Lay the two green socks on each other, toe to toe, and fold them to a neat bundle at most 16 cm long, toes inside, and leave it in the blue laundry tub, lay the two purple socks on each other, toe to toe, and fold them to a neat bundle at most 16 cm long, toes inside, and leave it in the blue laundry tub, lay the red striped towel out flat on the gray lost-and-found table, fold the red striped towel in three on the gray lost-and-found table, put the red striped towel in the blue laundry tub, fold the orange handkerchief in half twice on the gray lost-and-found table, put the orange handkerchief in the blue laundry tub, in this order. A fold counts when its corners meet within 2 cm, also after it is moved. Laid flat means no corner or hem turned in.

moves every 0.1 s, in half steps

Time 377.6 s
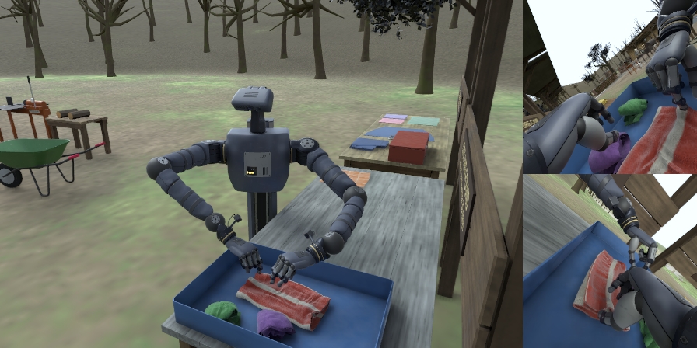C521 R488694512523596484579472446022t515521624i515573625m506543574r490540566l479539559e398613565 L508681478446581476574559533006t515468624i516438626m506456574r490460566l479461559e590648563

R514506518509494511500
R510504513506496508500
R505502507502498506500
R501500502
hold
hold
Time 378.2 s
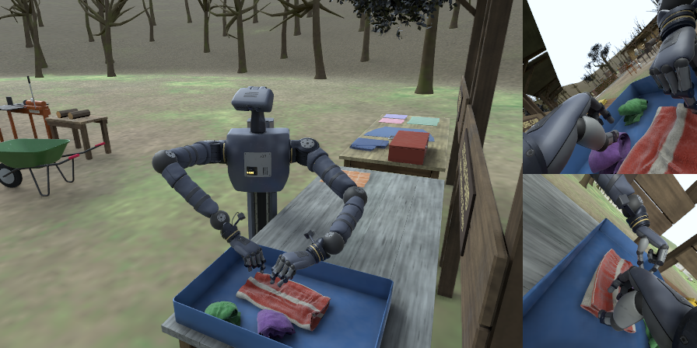C521 R490695514518598488582479447022t515521624i515573625m506543574r490540566l479539559e405606562 L508681478446581476574559533006t515468624i516438626m506456574r490460566l479461559e590648563

R502502499502500504500t500504500i500497500
R504506498505500507500t500505500i500496500
R507508495508500509500i500496500
R506510493507500512500t500504499i501496499
R504512494507500510500t501512497i502488497m500500498r500501498l500501498
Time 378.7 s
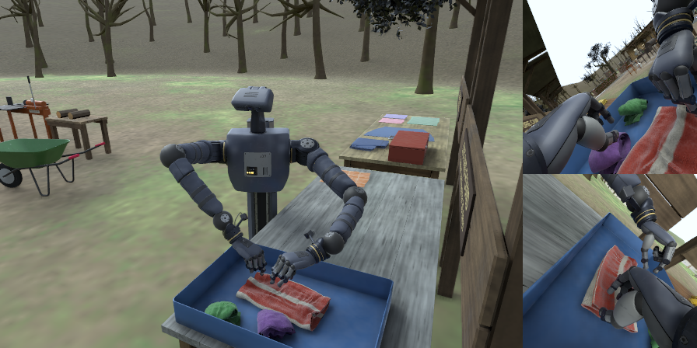C521 R491697514511599493583487446015t515526624i515569625m506543574r490540566l479539559e416598560 L508681478446581476574559533006t515468624i516438626m506456574r490460566l479461559e590648563

R503516497506500508500t500503500i500497500m500500501r500501500l500501500
R501518497t500508498i500493499m500500498r500500498l501501499
R500518500t499493502i499506502m500500502r500500501l501500501
R498516501m500500501
R500510500t499499501i499501501r500500502l500499501
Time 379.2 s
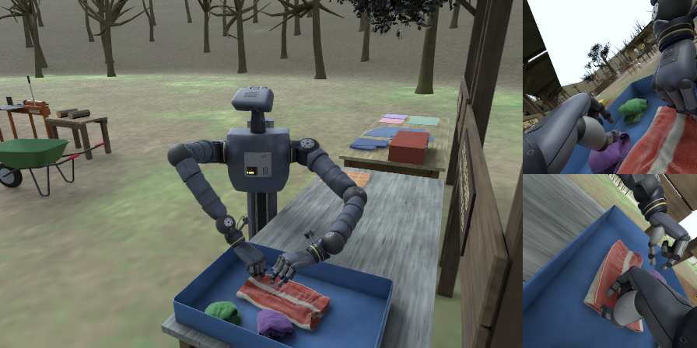C521 R491701513507600496584492446011t515528624i515566625m507543574r490541565l479539559e421599558 L508681478446581476574559533006t515468624i516438626m506456574r490460566l479461559e590648563

R504506498t500505500i500496500
R506502498499500498500
R506500498t500505500i500496500
R503500497497500499500t500504500i500496500
R503500497497500499500t500504500i500496500
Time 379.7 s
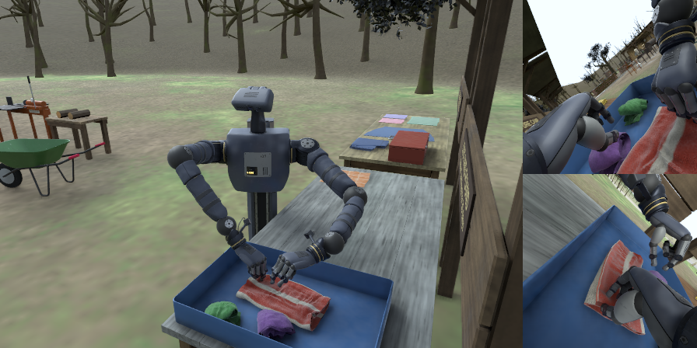C521 R492702512508600495584490446004t515534624i515562625m507543574r490540566l479539559e421601558 L508681478446581476574559533006t515468624i516438626m506456574r490460566l479461559e590648563

R503500497499500498500t500504500i501495500
R506500498499500498500t500505500i501495500
R506500498499500498500t500505500i501495500
Rt500506500i500494500
R502500499t500507500i500494500
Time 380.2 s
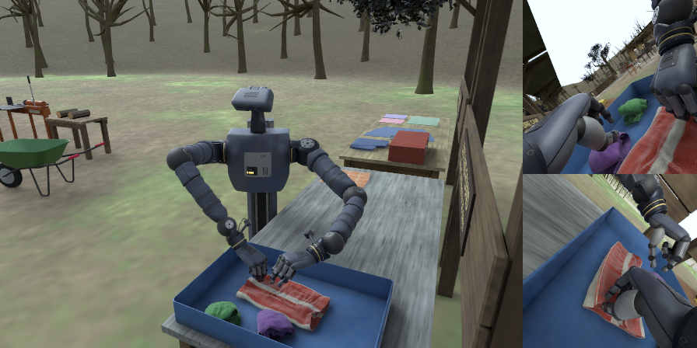C521 R493702512509599494583489446000t515538625i516557626m507543574r490540566l479539559e420602558 L508681478446581476574559533006t515468624i516438626m506456574r490460566l479461559e590648563

Rt500508499i501492498
Rt500508499i501491498
Rt501512496i502488496r500500499
Rt503527488i505475489m500500497r500500497l500501498
R498498501t505542479i508461477l501500497
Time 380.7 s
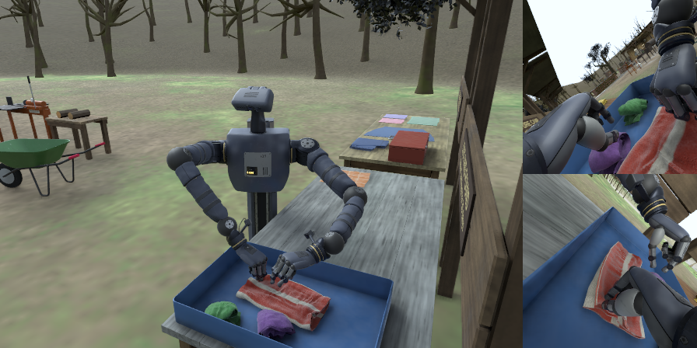C521 R493702512509599494583489446000t514539626i516553626m507543574r490540566l479539559e420602558 L508681478446581476574559533006t515468624i516438626m506456574r490460566l479461559e590648563

R498496501t506545477i509458474m500500497r500500497l501501497
R498492501t508541478i509462475m500500497r500500497l501501498
R496490502t511537480m500500497r500500497l500500498
R496490502t511530482i505478483m500500497r500500497l500500498
Rt512529483i505480485m500500497r500500497l500500498
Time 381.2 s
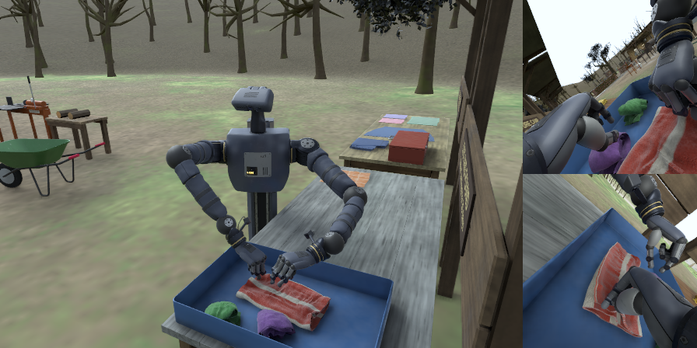C521 R493700512509599494583489446000t507554621i520534618m506546570r490540561l479540555e420600558 L508681478446581476574559533006t515468624i516438626m506456574r490460566l479461559e590648563

R500496500m500500497l500501498
Rt508489504i497516507m500499498r499501499
Rm500497500r499501502l500500502
Rm500496502r500500504l500499504
Rm500498504r500500505l500499505
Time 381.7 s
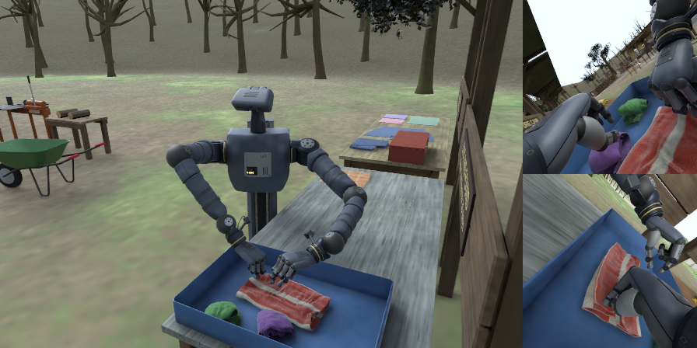C521 R493700512509599494583489446000t508550621i518541622m506545569r490541560l478540554e420599558 L508681478446581476574559533006t515468624i516438626m506456574r490460566l479461559e590648563

Rt507493503m500499504r500500504
Ri499510503r500500503l501500502
Rt506494503m500500502l501500502
Ri500509503
Rt506494503m500500501
Rm500500501
Ri500508503
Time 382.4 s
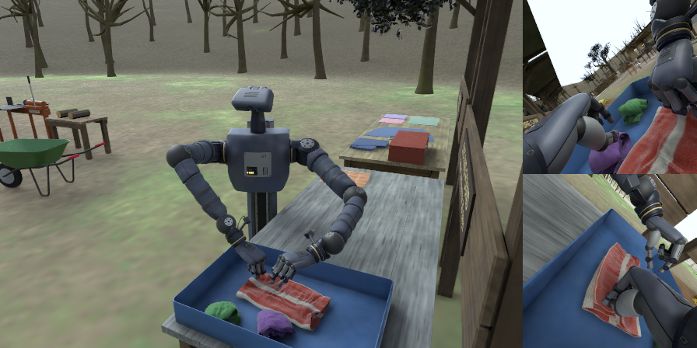C521 R493700512509599494583489446000t508548622i519543623m506544574r490541566l479539560e420599559 L508681478446581476574559533006t515468624i516438626m506456574r490460566l479461559e590648563

Rt505495502
hold
Ri500507503
hold
Rt504495501i501507502
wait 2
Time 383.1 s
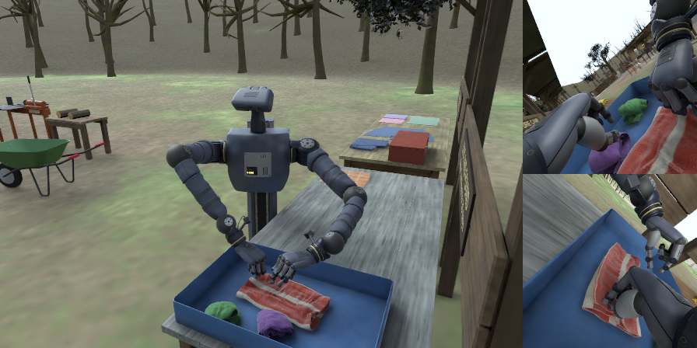C521 R493700512509599494583489446000t508546622i520544623m506544574r490541566l479539560e420599558 L508681478446581476574559533006t515468624i516438626m506456574r490460566l479461559e590648563

Rt503496502
Rt503497501i501507502
hold
Rt503497502
Rt503497501
hold
Rt503496501i501508503
Rt502497501i501507502
Rt502498501i501505502l500500499
Rt502502500i501500500m500500499r500500499
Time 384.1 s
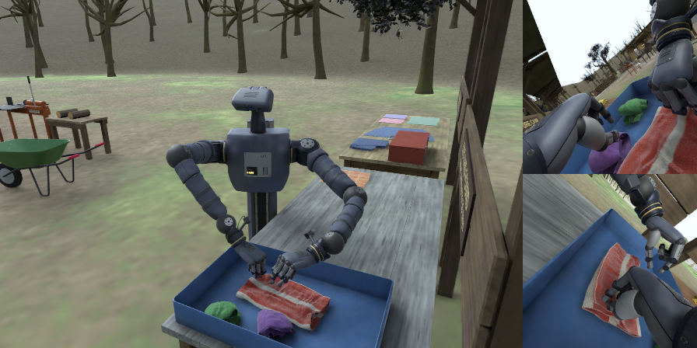C521 R493700512509599494583489446000t509544622i521550625m506544574r490541566l479539559e420599558 L508681478446581476574559533006t515468624i516438626m506456574r490460566l479461559e590648563

R501498502500502500500t502502500i501498500m500500498r500500498l500500498 L502500499
R501494502500506500500t501496501i500502501r500500499l500500499 L506500498
R498490501500512500500t501486502i499512502m500500501r500500501l500500501 L511500495
R498482501500522500500t501481501i498519502 L518500490
R501478502500528500500t502485500i498517500e478504505 L525500487
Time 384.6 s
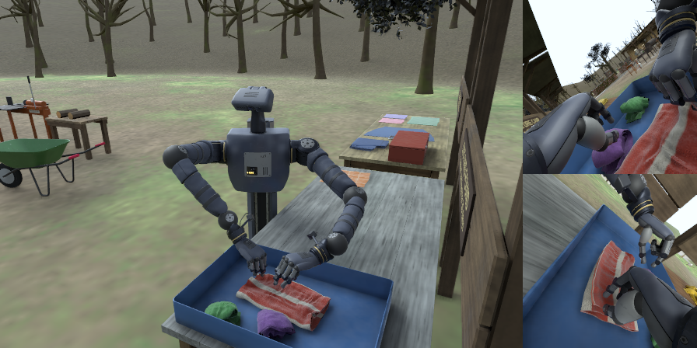C521 R493697512509599493576489436007t511531624i521562627m506544574r490540565l478539559e416600559 L511682476446581476574559533006t515468624i516438626m506456574r490460566l479461559e590648563

R503482501501532502500i498510499r500500501 L529500486
R503488501501534502500t502497500i498504499 L529498486
R503496503500534500500 L521498489
R502500504500534500500t502499501i498500500 L512500493
R499500503500534500500i498500500
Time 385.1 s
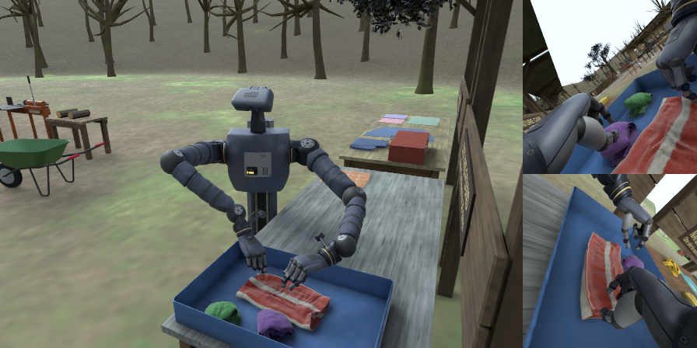C521 R493695512505599491551490415016t513525624i518568626m506544574r490540566l478539559e413605559 L517682473446581476574559533006t515468624i516438626m506456574r490460566l479461559e590648563

R502498504500534500500i498499500
R503500503498534501500
R503500503498534501500
R504500505500534500500t501501500i499500499
R503502503500534500500
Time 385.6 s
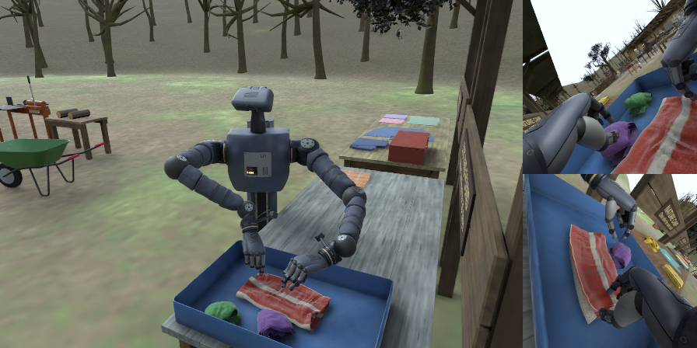C521 R494695513502599490521490403015t514525624i516568625m506544574r490540566l478539559e417610557 L517682473446581476574559533006t515468624i516438626m506456574r490460566l479461559e590648563

R503506501500532500500i499500500e517534493
R501510502500530500500e513546495
R498510501500522500500e507540497 Le501494497
R500508500500514500500e504526498
R500504500e502512499
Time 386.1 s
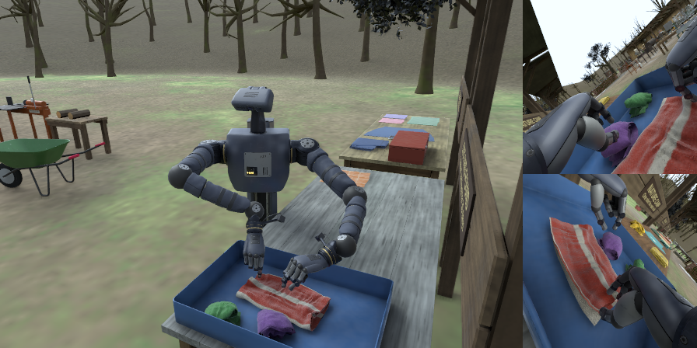C521 R494697513500599490500490401015t515526624i515568626m506544574r490540566l478539559e420618556 L517682473447581476574559533006t515468624i516438626m506456574r490460566l479461559e590647562

Re500504500
hold
hold
R501504502
R503508503498500501500
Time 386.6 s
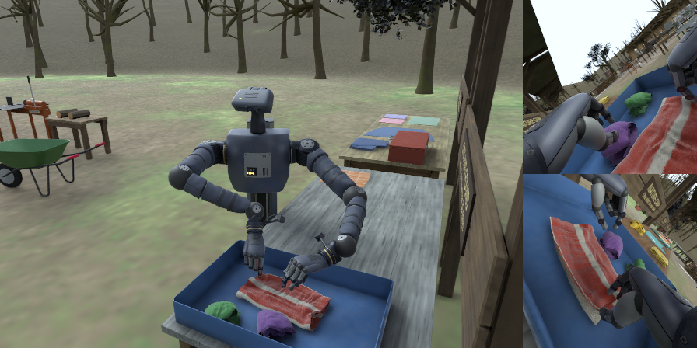C521 R494697514500599490500490401015t515526624i515568626m506544574r490540566l478539559e420619556 L517682473446581476574559533006t515468624i516438626m506456574r490460566l479461559e590648562

R506512504
R504516505497500499500
R502518504
R501518502
R500514500
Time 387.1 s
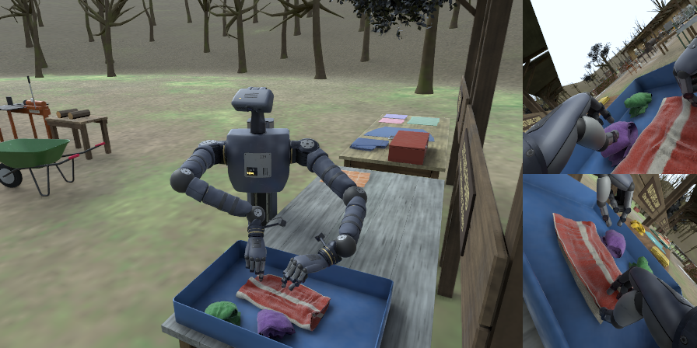C521 R495702514500599488500488401015t515526624i515568626m506544574r490540566l478539559e422623556 L517682473446581476574559533006t515468624i516438626m506456574r490460566l479461559e590648562

R500510500t500504500i500495500
R499506498498500501500t500505500i500494500
R500502496496500502500i500493500
R500502496t500504500i500493500
R500502496497500499500t500504500i501493500
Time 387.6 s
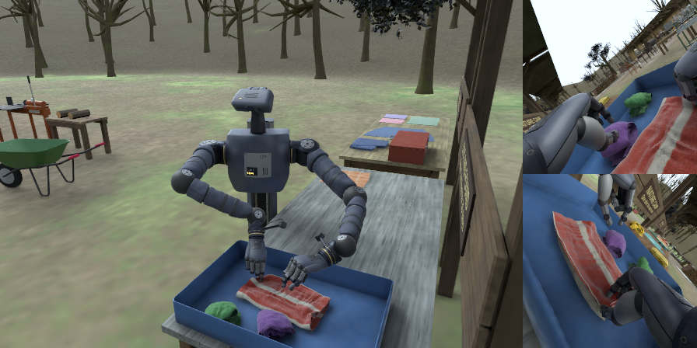C521 R495703513500599486500486401006t515531624i515561626m506544574r490540566l478539559e422624556 L517682473446581476574559533006t515468624i516438626m506456574r490460566l479461559e590648562

R499500494496500500500t500505500i501492499
R498500494t500505500i501491499
R499500494496500500500t500505500i501492499
R499500494t500506500i501493499
Rt500508499i502492498
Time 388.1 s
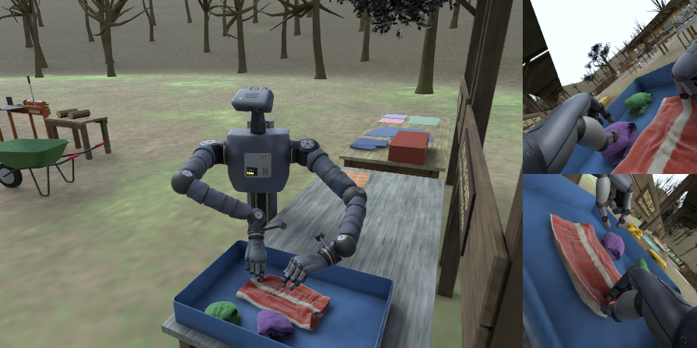C521 R495703512500599483500483401000t515534626i516554626m506544574r490540566l478539559e422624556 L517682473446581476574559533006t515468624i516438626m506456574r490460566l479461559e590648562

Rt500507499i501493498
Rt501519493i503482493m500500499r500500499l500500499
Rt503532485i506469484m500500497r500500497l501500497
Rt505542477i509460474
Ri509461475m500500497r500500497
R500498500t505539479m500500497r500500497l501500498
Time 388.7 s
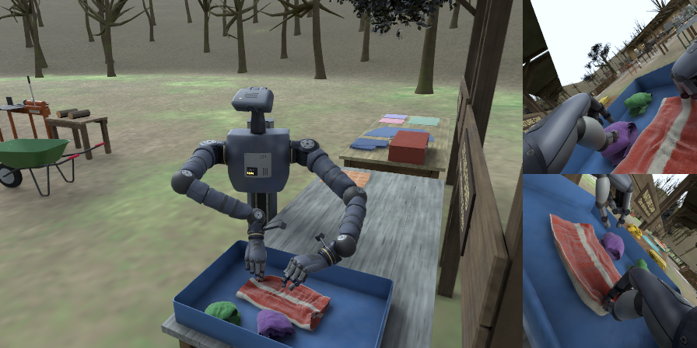C521 R495702512500599483500483401000t514539624i517551626m506544571r490540563l479539557e422624556 L517682473446581476574559533006t515468624i516438626m506456574r490460566l479461559e590648562

R501496502t506537479m500500497l500500498
R501490502t508535480m500500497r500500497l500500498
R499488503m500500497r500500497l500500498
R499488503m500500497l500501498
R501492502m500500497r500501497l500501498
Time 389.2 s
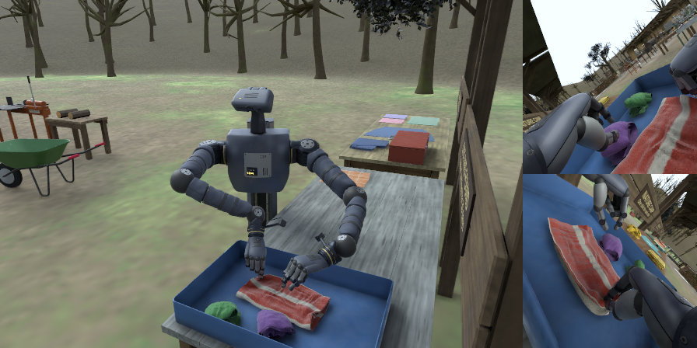C521 R495700512500599483500483401000t511543623i517551625m506544566r490540559l479540553e422623556 L517682473446581476574559533006t515468624i516438626m506456574r490460566l479461559e590648562

Rm500500497l500501498
R500498500m500501498
R500498500m500501498r499501499l500501499
hold
Rr499501499
Rr500502499
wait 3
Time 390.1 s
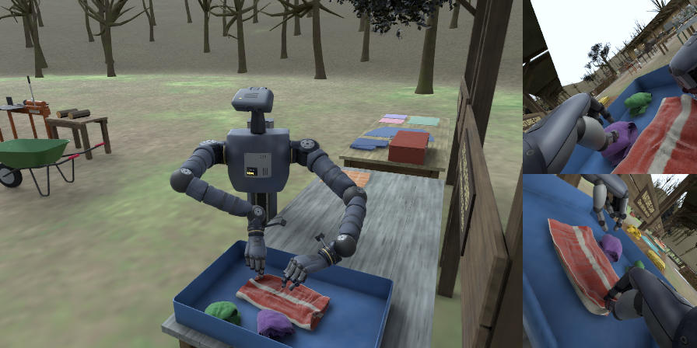C521 R495699512500599483500483401000t511543623i517551625m506545562r490543556l478542551e422623556 L517682473446581476574559533006t515468624i516438626m506456574r490460566l479461559e590648562

Rt508530484i508465478m500500501
Rt505513494i503483491m500499505r500498504l500500501
Rt504491501i499508499m500499509r500496506l501498505
Rt503481502i497520501m500501508r500498509l501497506
Rt505480502i497520500m500500506r500499506l501498506
Rt503486501i498515500m500499504r500501503
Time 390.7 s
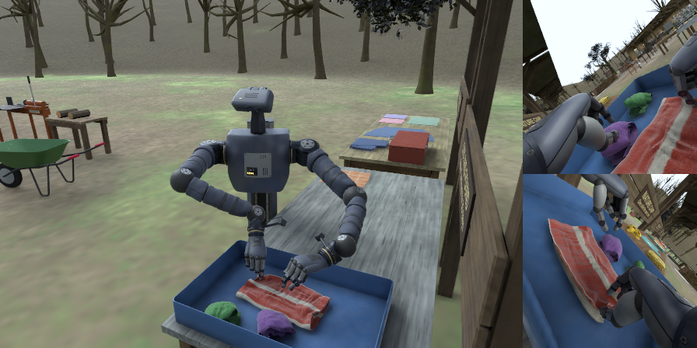C521 R495699512500599483500483401016t515525624i515569626m506544573r490540565l479539558e422623556 L517682473446581476574559533006t515468624i516438626m506456574r490460566l479461559e590648562

Rt501496500i500504499r500500502
Ri500499500l500500501
Rt499502500l500500501
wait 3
R500498500
R500492500
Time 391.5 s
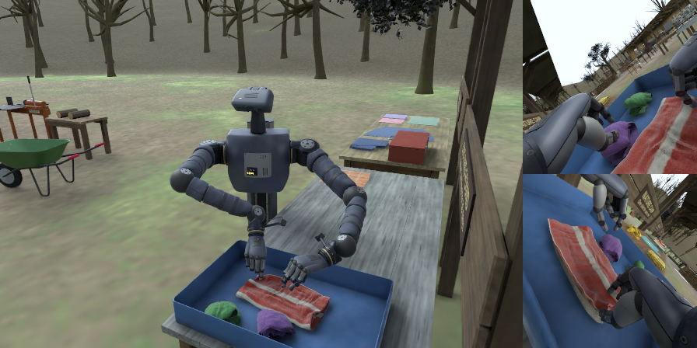C521 R495699512500599483500483401017t515524624i515570625m506543574r490540566l479539559e422623556 L517682473446581476574559533006t515468624i516438626m506456574r490460566l479461559e590648562

R500484500e502484499
R501478502
R501476502
R497476499 L500500500
R493478494497494499500
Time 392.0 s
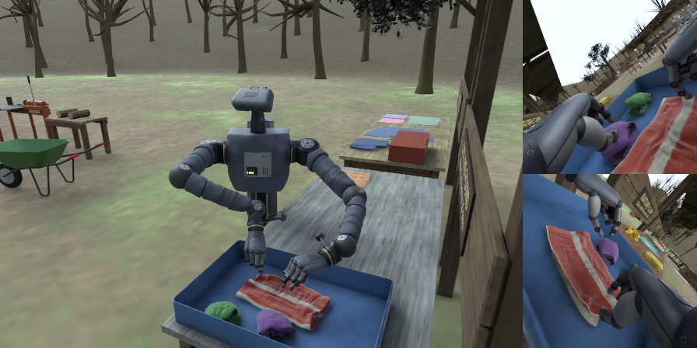C521 R495693512500598482501482402017t515524624i515570625m506543574r490540566l479539559e421619556 L517682473446581476574559533006t515468624i516438626m506456574r490460566l479461559e590647562

R485482489495484498500
R474486485492474497500
R471488482490470496500e442486518
R468490481489468494500e440486521
R467492479489466494500e439494526
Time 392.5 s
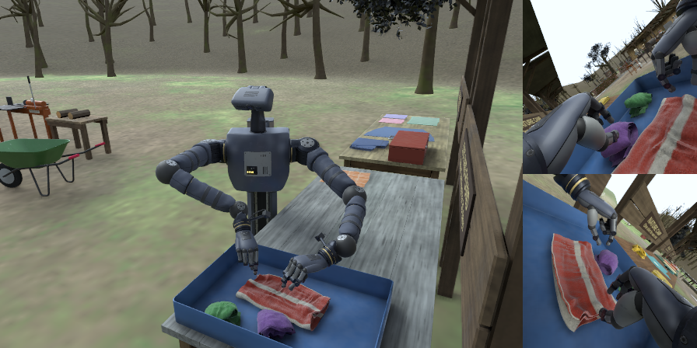C521 R488689507510596475525473407017t515524624i515570625m506543574r490540566l479539559e408615560 L517681473446581476574559533006t515468624i516438626m506456574r490460566l479461559e590647562

R468494481490466496500
R470492480490466496500
R469486478489466494500
R467492479490468496500
R467492479490468496500
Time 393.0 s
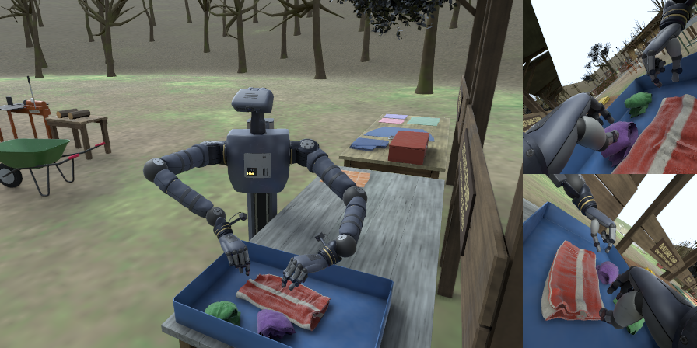C521 R480687502521593470549464421017t515524624i515570625m506543574r490540566l479539559e394616567 L517681473446581476574559533006t515468624i516438626m506456574r490460566l479461559e590648562

R469492478491466493500
R472492479491470495500
R479494485492476497500
R486496493495484498500
R494498496
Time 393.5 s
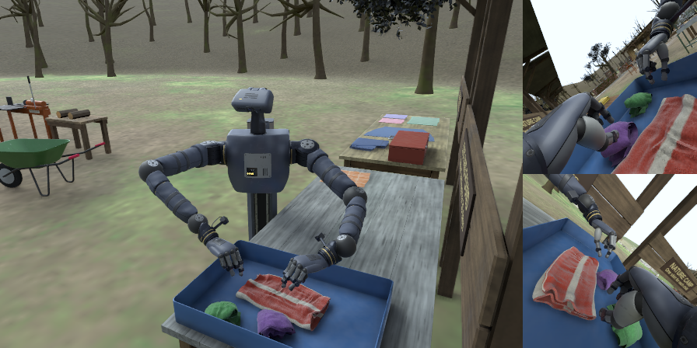C521 R474685497532590470566456439017t515524624i515570625m506543574r490540566l479539559e388618572 L517681473446581476574559533006t515468624i516438626m506456574r490460566l479461559e590648562

hold
hold
hold
R514502507
R530506513503502501500
R547512519504506505500
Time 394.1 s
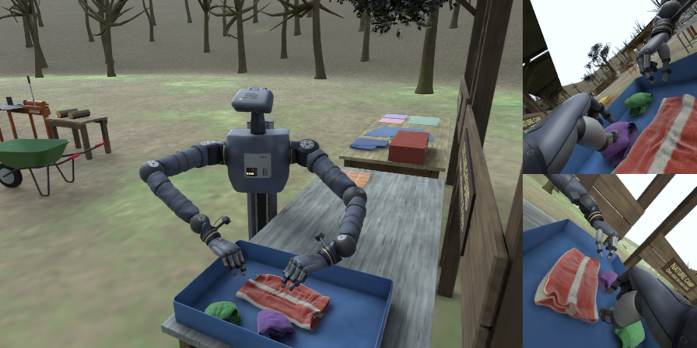C521 R476686498532590470566457438017t515524624i515570625m506543574r490540566l479539559e389618570 L517681473447581476574559533006t515468624i516438626m506456574r490460566l479461559e590648562

R560514522504506505500
R565514525504506505500
R564516523507506506500
R562516524507506506500
R558516523504506505500e546502476
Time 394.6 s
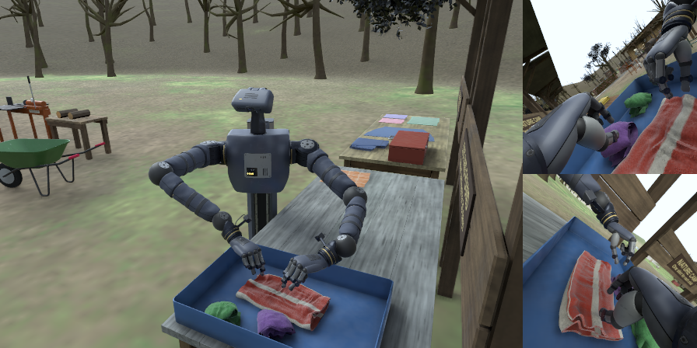C521 R494690504525593474564464432017t515524624i515570625m506543574r490540566l479539559e401618563 L517681473447581476574559533006t515468624i516438626m506456574r490460566l479461559e590648562

R540518518e532508484
R521522513501502502500
R506526508
R501522506
R496520506
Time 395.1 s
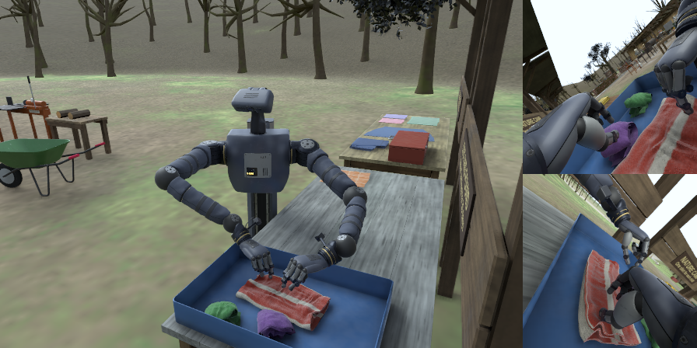C521 R499697508523594474563466430017t515524624i515570625m506543574r490540566l479539559e406622561 L517681473446581476574559533006t515468624i516438626m506456574r490460566l479461559e590648562

R495516509
R493508509
R491504510
R491502508
R491500510
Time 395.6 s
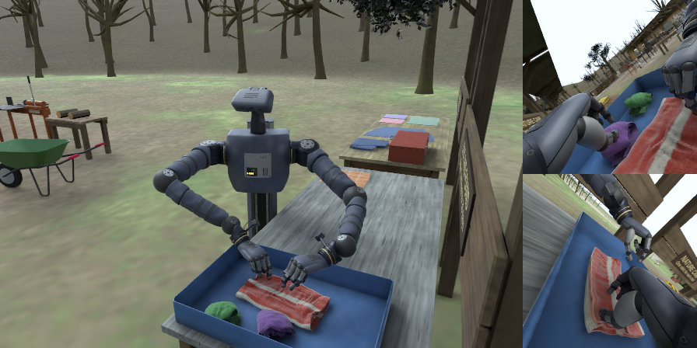C521 R497699510523594474563466430017t515525624i515570625m506543574r490540566l479539559e403625562 L517681473446581476574559533006t515468624i516438626m506456574r490460566l479461559e590648562

R493498509
R492496508
R493486505
R494476502
R495472498
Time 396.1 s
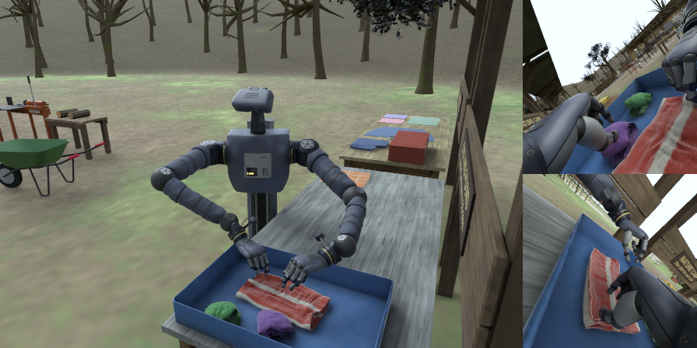C521 R496697512523594474563466430017t515525624i515570625m506543574r490540566l479539559e401623563 L517682473446581476574559533006t515468624i516438626m506456574r490460566l479461559e590648562

R489474494
R473476483497496497500
R458478472496494495500
R446480464496494495500
R442482462495494493500
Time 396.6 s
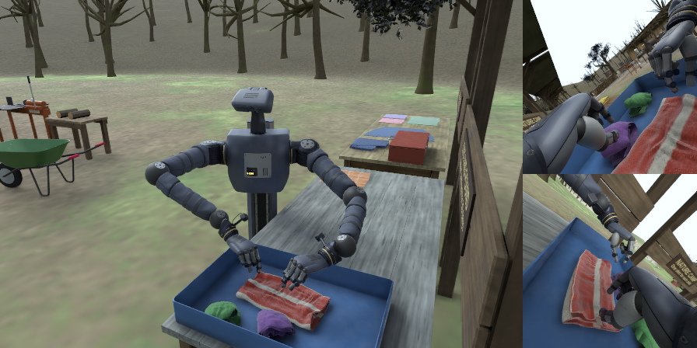C521 R487690506526593473564462433017t515525624i515570625m506543574r490540566l479539559e394619567 L517681473446581476574559533006t515468624i516438626m506456574r490460566l479461559e590648562

R445484463495494493500
R448484464496494495500
R456484469494494496500
R469490478
R483496490
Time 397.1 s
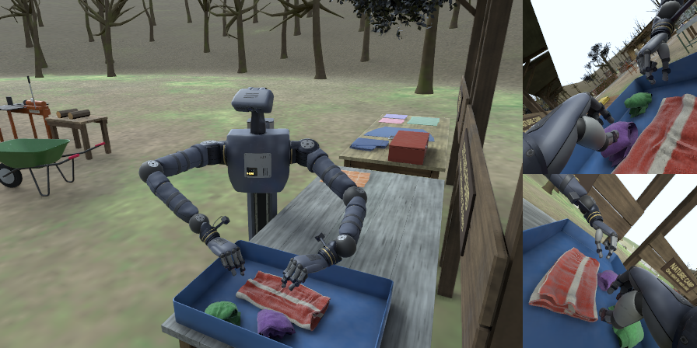C521 R475686498532590470566456438017t515525624i515570625m506543574r490540566l479539559e388619571 L517681473446581476574559533006t515468624i516438626m506456574r490460566l479461559e590648562

hold
R500500500500500500500
hold
R503500501
R512502508501502502500
R524506516503502503500
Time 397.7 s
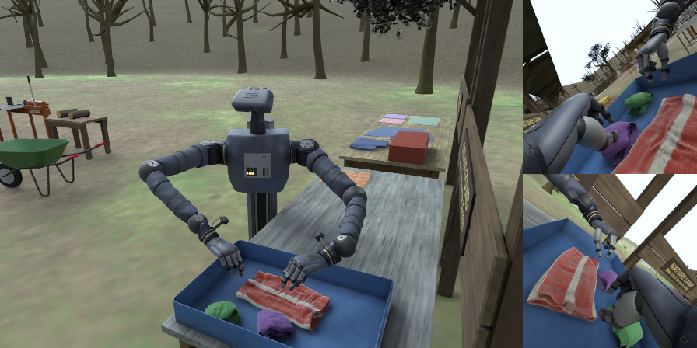C521 R475686497531590470565457438017t515525624i515570625m506543574r490540566l479539559e388618571 L517681473447581476574559533006t515468624i516438626m506456574r490460566l479461559e590648562

R540510527504504505500
R551514533505506507500e532490478
R554516536507506506500e537488475
R553516534507506506500e538488477
R552518535507506506500
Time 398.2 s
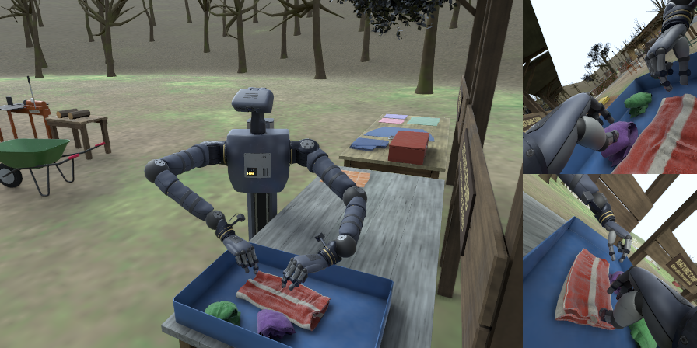C521 R488690506525593474564464433017t515525624i515570625m506543574r490540566l479539559e396616566 L517682473446581476574559533006t515468624i516438626m506456574r490460566l479461559e590648562

R551516533507504506500
R540516527504504505500
R526520519503504503500
R514522512
R504524505501500502500
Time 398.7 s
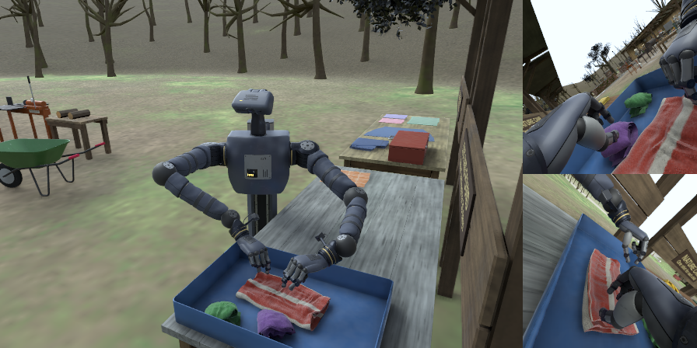C521 R497695512521595477563469429017t515525624i515570625m506543574r490540566l479539559e404618562 L517681473446581476574559533006t515468624i516438626m506456574r490460566l479461559e591649562

R499524503
R497522503
R495516504
R493512505
R495506504
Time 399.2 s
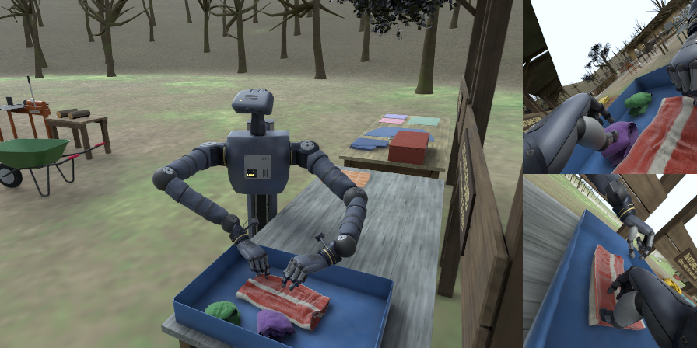C521 R496700513520595477563469429016t515525624i515570625m506543574r490540566l479539559e403623562 L517681473446581476574559533006t515468624i516438626m506456574r490460566l479461559e591649562

R497504503t500499500
R497496503
R498488501
R498478501t501497500
R500472500e499472498
